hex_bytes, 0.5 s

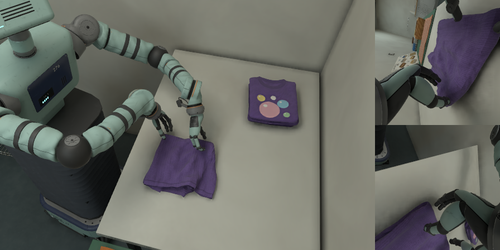R -79 967 721, 36 82 -45, 23 39 89, 46, tips 12 10 105, 18 68 105, 3 69 106. L 58 966 677, 44 89 -12, 25 1 97, 40, tips 12 -13 105, 18 -65 106, 4 -66 105. Base. Camera 1018, 0 79 62, 100 0 0

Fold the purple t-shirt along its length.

79D7C57526C98E588D4BE80B7F78018018128017FF81180078D82E74D7988F48365A87FE81C8018017E88017FF7E9801800800800
